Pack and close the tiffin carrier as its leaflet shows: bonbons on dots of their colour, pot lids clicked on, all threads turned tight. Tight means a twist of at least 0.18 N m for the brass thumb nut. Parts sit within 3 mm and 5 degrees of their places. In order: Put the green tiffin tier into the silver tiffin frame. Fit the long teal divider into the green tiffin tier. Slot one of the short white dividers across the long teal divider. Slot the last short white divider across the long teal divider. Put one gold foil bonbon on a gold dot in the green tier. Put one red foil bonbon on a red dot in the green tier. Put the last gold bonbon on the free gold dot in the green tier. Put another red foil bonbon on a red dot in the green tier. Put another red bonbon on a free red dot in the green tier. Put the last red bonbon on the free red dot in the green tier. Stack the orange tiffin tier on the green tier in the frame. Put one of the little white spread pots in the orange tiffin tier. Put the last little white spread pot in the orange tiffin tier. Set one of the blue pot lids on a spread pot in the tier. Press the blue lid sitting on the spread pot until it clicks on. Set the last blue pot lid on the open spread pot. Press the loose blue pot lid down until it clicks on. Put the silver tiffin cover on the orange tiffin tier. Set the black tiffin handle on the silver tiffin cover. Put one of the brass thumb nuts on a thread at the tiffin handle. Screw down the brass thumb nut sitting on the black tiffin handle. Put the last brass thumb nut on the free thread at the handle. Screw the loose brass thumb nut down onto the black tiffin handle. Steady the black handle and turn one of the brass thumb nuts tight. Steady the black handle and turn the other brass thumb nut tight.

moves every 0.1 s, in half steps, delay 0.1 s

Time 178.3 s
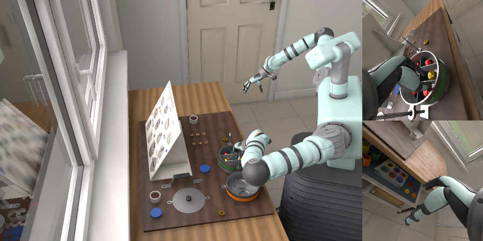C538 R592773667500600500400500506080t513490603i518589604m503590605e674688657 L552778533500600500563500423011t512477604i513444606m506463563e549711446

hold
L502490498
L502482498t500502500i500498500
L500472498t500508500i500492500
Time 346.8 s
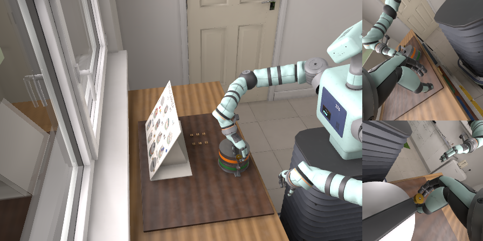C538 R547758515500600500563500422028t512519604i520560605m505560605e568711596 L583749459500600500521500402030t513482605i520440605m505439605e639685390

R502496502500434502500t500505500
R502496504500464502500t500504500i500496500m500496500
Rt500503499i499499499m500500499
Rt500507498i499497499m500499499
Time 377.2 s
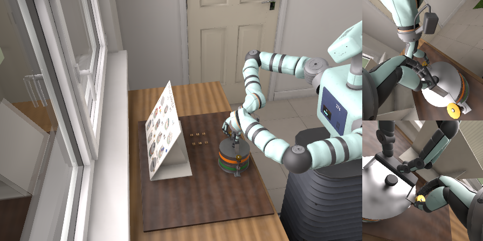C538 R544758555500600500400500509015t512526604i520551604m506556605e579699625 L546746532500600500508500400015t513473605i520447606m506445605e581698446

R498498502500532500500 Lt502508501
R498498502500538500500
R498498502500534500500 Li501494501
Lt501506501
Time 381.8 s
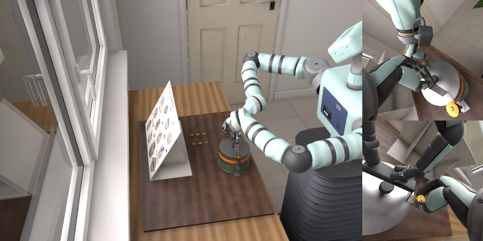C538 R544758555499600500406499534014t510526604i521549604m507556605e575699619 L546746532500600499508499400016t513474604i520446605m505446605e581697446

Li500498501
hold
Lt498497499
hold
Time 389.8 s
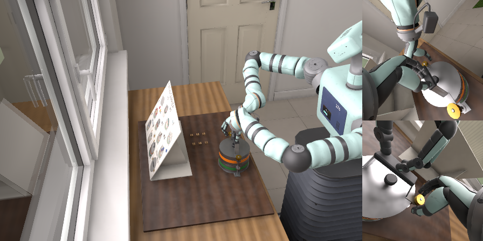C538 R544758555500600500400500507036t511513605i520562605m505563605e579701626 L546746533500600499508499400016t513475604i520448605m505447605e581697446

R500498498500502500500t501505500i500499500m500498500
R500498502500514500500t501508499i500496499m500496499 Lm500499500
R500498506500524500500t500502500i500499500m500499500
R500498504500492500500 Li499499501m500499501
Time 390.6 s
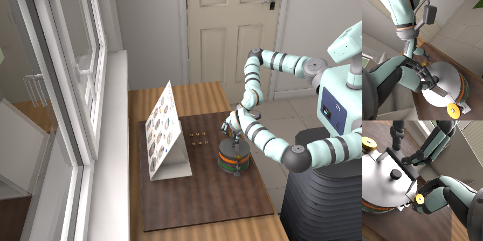C538 R544759556500600501403501478029t513518605i520560605m505561605e584700631 L546746533500600500508500400016t513475604i519448605m506447605e581697446

R502496494498454500500t500502500i500498500m500498500
R502498494500476500500t500505500i500495500m500495500 Li501497500
Ri500495500m500495500 Li501496500
Rt500505500i500495500m500495500 Lt501504502m499499501
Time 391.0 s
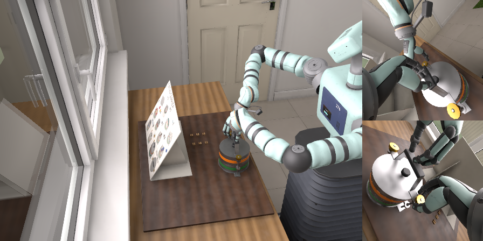C538 R545758555500600501413500451024t513521605i520558605m505558605e588698635 L546746533500600500508500400016t513475604i520448605m506447605e581698446

Rt500504500i500495500m500499500
R500498500500502500500t500500499i500499500
R500498500500506500500t501510497i499496499m500494498 Lt501505501i500501500m500499500
R500498498500518500500t502521492i499491496m499488495 Li500502500
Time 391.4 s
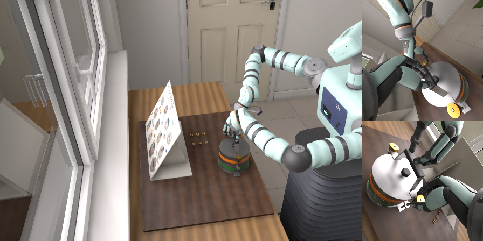C538 R545758555500600500412500453019t513524604i520553605m505557606e588698635 L546746533500600499508499400017t513475605i520444605m505446606e581697446

R500498498500530500500t502522492i499490496m499487495
R498498498500536500500t502520493e483502481
R498498498500538500500t503521493m500487495
R498496498500538500500t505524491i498492498m500485494
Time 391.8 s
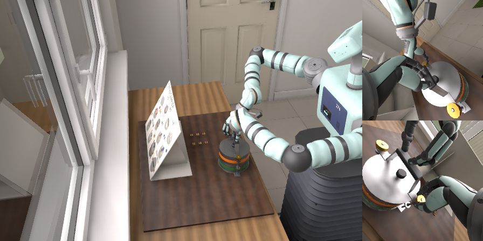C538 R545759555500600500403500476015t511525604i520550604m505556605e584699632 L546746533500600499508499400016t513475605i520446605m505446605e581697446

R498498500500536500500t506527489i498491497m499484493
R498498500502536500500t507528487i498490496m498483492 Lt501506501i499501500
R498498500502536500500
R498498500500524500500 Lm501500500
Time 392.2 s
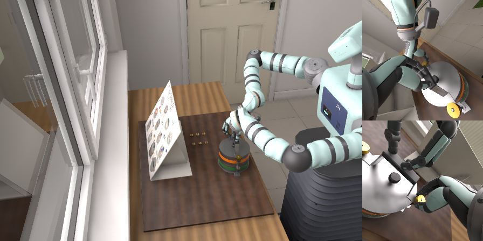C538 R544758555500600500400500503014t509526604i520549604m505557606e580700627 L546746532500600500508500400016t513474604i520446605m505446605e581697446

R500498502500510500500
Li500501500
hold
R500498502500502500500t510528488m500482492
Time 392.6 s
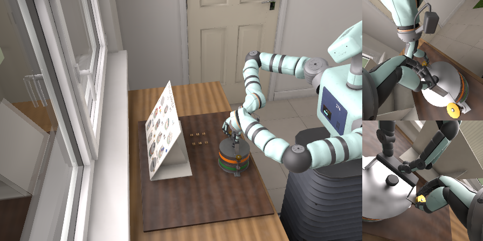C538 R544758555500600500400500507014t509526604i520549604m505557606e579701626 L546746532500600500508500400016t513475604i520446605m506446605e581697446

R498498502500514500500
R498498502500530500500 Lt501506501
R498498502502538500500
R498498502502536500500 Lt501506501m499500500
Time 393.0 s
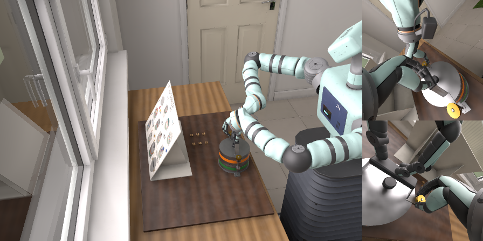C538 R544758555500600500402500521015t509526604i520549604m507557606e578701624 L546746533500600500508500400016t513475604i520447605m506446605e581697446

R500498502500524500500t511528487i498492497m497481491 L502518496
hold
Rt505523489
Rt497516492i498491497m498483493 Li500501500
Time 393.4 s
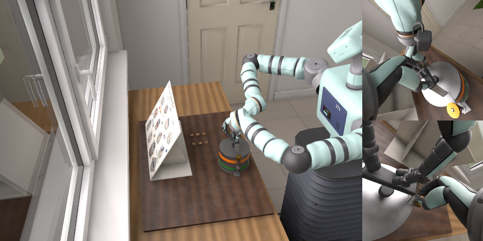C538 R543759554499600500406499534000t521542598i519546603m507554605e575700619 L546746532500600500508500400016t513475604i520446605m505446605e581697446

R506496504t495511495 Lt500507502m500500501
Rt496510496m498485494
Rt494504498i500496498m497490495
Rt493489504i501506501m498499499 Lt499507501
Rt491477505i501513501m499507500
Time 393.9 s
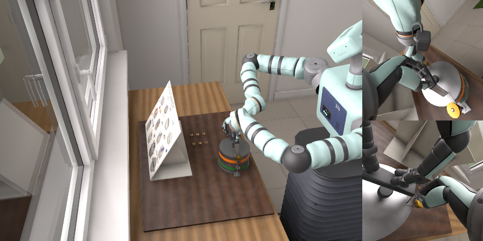C538 R543758555499600500406499535000t521542599i519548604m506553605e575700619 L546746533500600500508500400015t513474604i520447605m505446605e581697446

Rt491476506i501513501m500508500
Rt490474506m500509500 Li500499500m501499500
Rt490476503m500504500
R502502500500500498500t492485501i500501500
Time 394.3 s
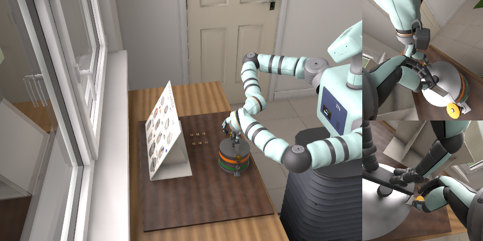C538 R544758555499600500406499535028t514520604i520561605m506561605e575700619 L546746533500600500508500400015t513475604i520447605m505447605e581697446

R500500498t499498500m500499500 Li500499501m500499501
Rt501504500
Rt502506500
Lt499506502i500498501m500498501
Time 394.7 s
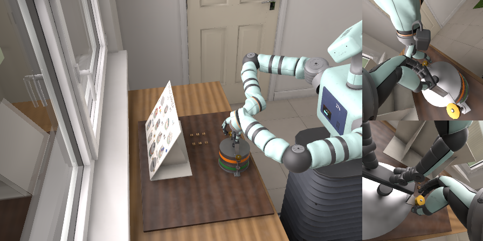C538 R544758555500600500406500535034t511515605i520561605m506561605e575700619 L546746533500600500508500400015t513475604i520448605m506447605e581697446

Rt501502500 Li501497501
Lt500505502
hold
R500498500
L502516496
R502496502 L502510496t499507501
R502494504 L502502496t499508501i500496500m500498500
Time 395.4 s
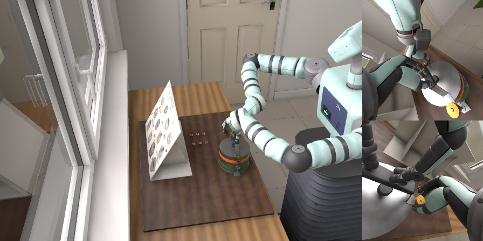C538 R544758555500600500406500535031t512517605i520561605m506561605e575700620 L546746532500600500508500400015t513474605i520447606m506446606e581697446

R502490502 L502488496500496500500t499515501i500490500m500492500
R502486500t500503500i500498500m500498500 L502472496502492500500t500517500i500488499m499489500
R504472498500496500500t500505500i500495500m500495500 L504468494502480502500t500507499i500494499m500494499
R506460498500488500500t500505500 L505476492500468502500t500498499i500499500m500498500
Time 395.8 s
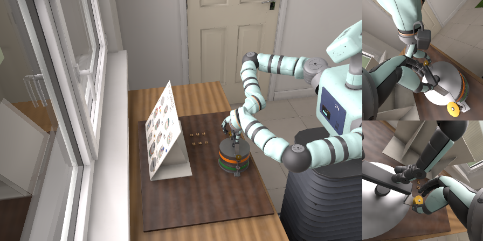C538 R544757556500600500406500535030t512518605i520561605m506561605e576699620 L545743532501600500511500401034t512486606i520439606m505440606e581695445

R506464498500478500500t500505500i500495500m500495500 L505482488500464500500i500502500m500501500e505458486
R502476496500468500500i500499500m500499500 L505484488500462500500m500501500e507456485
R502482494500464500500t501512497i499495499m500495498 L503488486500462500500t500498500i500501500
R502482494500462500500t500502500i500499500m500499500 L503490484500462500500
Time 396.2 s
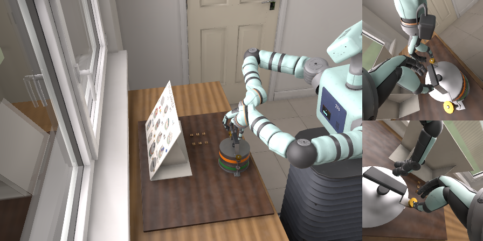C538 R544750555500600500402500519019t513523605i520555605m506555605e578696624 L546740530500600500536500407034t512484605i520438605m505438605e582686441

R501482492500462500500t501512496i499493498m499494498 L503492484500462500500
R503482492500462502500t500496501i500500501m500501501 L505494484500462500500
R503482492500464502500m500501501 L505496482500462500500
R503482492500464500500 L505498482500462500500
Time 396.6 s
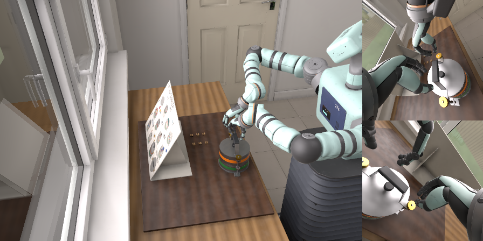C538 R544746554500600500401500487009t513530603i519552605m505552604e583695630 L546738526500600500564500423033t513483605i520438605m505438605e584678439

R501482492500462500500 L503502482500462500500
R501482490500462500500 L503506484500462500500
R503484490500462500500 L505506484500462500500
R505484488500462500500 L505508486500462500500
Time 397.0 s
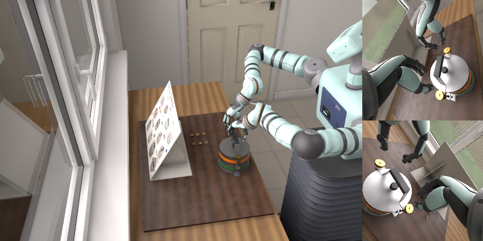C538 R544743552500600500407500463015t513525604i520553606m505554605e585694633 L546739523500600500581500442033t513483605i520438605m505438605e585676439

R503484488500464500500 L505510486500462500500
R503486488500464500500 L503508486500462500500
R503486486500462500500 L503510488500462500500
R503486484500462500500 L503512490500462500500
